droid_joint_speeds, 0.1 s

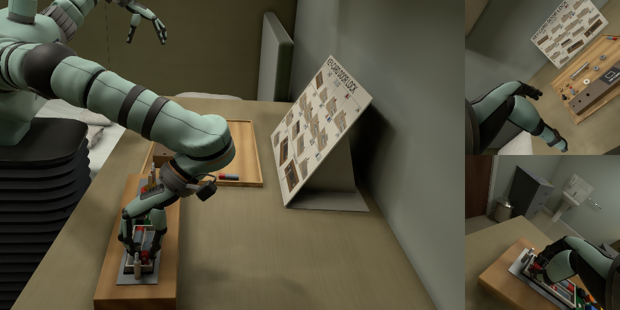R joints 100 82 -119 50 -120 131 -60, 422 -645 894, -1 -20 -98, -100 6 0, 9, tips 12 27 105, 20 48 106, 5 49 105. L joints 138 78 -82 139 127 -101 123, 384 130 1084, 0 0 -100, -100 0 0, 81, tips 13 10 103, 18 -89 104, 3 -90 105. Torso joints 167. Base. Camera 474 -1218 1327, 13 90 -41, 99 -12 5

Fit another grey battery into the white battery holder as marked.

[-0.01, -0.01, 0.00, -0.01, 0.01, 0.00, 0.00, 1.00, 0.000, 0.000, 0.000, 0.000, 0.000, 0.000, 0.000, 0.000, 0.000, 0.00, -0.01, 0.00, -0.01, 0.00, 0.00, 0.00, 0.00, 0.000, 0.000, 0.000, 0.000, 0.000, 0.000, 0.000, 0.000, 0.000, 0.000, 0.000, 0.000, 0.00]
